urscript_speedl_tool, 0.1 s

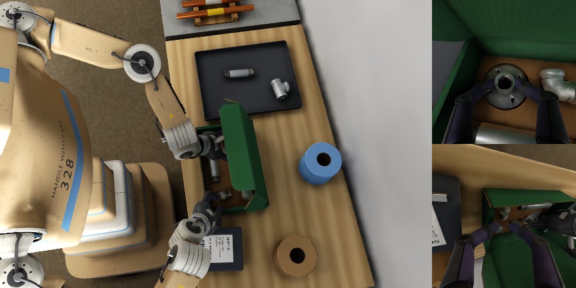R 16 1092 205, 32 81 49, -31 -40 86, 16, tips 0 -17 146, 0 16 147. L 73 1153 404, 66 71 23, 31 1 -95, 31, tips 0 25 146, 0 -22 146. Base. Camera 1181, 1 94 34, 100 -1 0

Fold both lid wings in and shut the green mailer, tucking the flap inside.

speedl(in_tool([0.000, 0.000, 0.000, 0.00, 0.00, 0.00]), a=5) # right
rq_move(200) # right
set_thumb([0.000, 0.000, 0.000]) # right
set_index([0.000, 0.000, 0.000]) # right
speedl(in_tool([0.000, 0.006, -0.001, 0.00, 0.00, 0.00]), a=5) # left
rq_move(223) # left
set_thumb([0.000, 0.000, 0.000]) # left
set_index([0.000, 0.000, 0.000]) # left
set_base([0.000, 0.000, 0.00])
